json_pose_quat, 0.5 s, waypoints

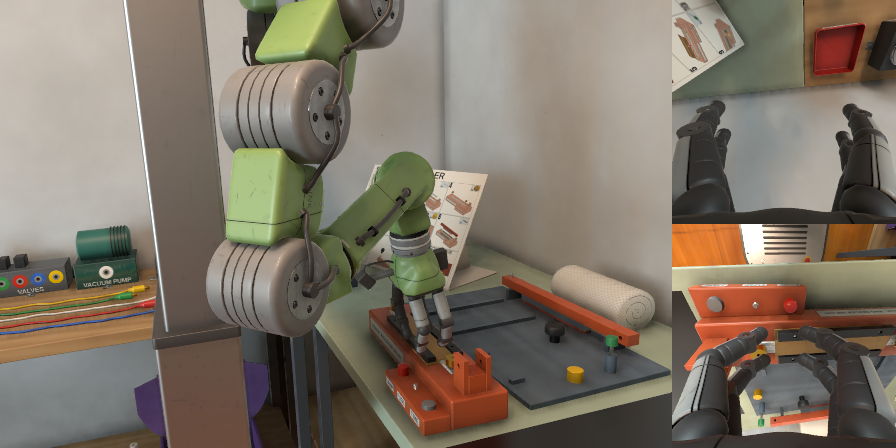R 223 -79 100, 16 10 -98, -2 99 10, 34, tips 18 -25 146, 18 25 147, -18 25 146, -18 -25 146. L 183 770 330, 5 25 -97, -99 12 -2, 126, tips 18 74 147, 18 -74 147, -18 -74 147, -18 74 147. Base. Camera -116 -852 472, 25 94 -22, 96 -27 -6
{"right": {"position": [0.223, -0.079, 0.100], "rotation": [0.079, -0.005, 0.996, 0.051], "gripper": 0.034, "thumb": [0.018, -0.025, 0.146], "index": [0.018, 0.025, 0.147], "middle": [-0.018, 0.025, 0.146], "ring": [-0.018, -0.025, 0.146]}, "left": {"position": [0.183, 0.770, 0.330], "rotation": [0.102, -0.657, 0.743, 0.080], "gripper": 0.126, "thumb": [0.018, 0.074, 0.147], "index": [0.018, -0.074, 0.147], "middle": [-0.018, -0.074, 0.147], "ring": [-0.018, 0.074, 0.147]}, "base": [0.000, 0.000, 0.000]}

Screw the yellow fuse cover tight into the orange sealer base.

{"right": {"position": [0.347, -0.120, 0.114], "rotation": [0.139, -0.033, 0.989, 0.038], "gripper": 0.032, "thumb": [0.018, -0.024, 0.146], "index": [0.018, 0.024, 0.147], "middle": [-0.018, 0.024, 0.146], "ring": [-0.018, -0.024, 0.146]}, "left": {"position": [0.184, 0.770, 0.329]}}
